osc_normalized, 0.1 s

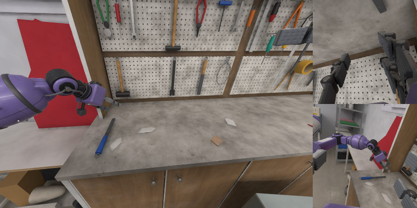R 288 -189 455, 34 94 -7, 94 -34 0, 128. L 698 178 143, 63 -34 -70, 39 92 -9, 60. Camera 180 -9 415, 87 -9 -48, -10 -99 0

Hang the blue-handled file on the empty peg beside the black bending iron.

[0.000, 0.000, 0.000, 0.000, 0.000, 0.000, -1.00, -0.062, 0.016, 0.001, 0.040, 0.100, 0.037, 0.07]
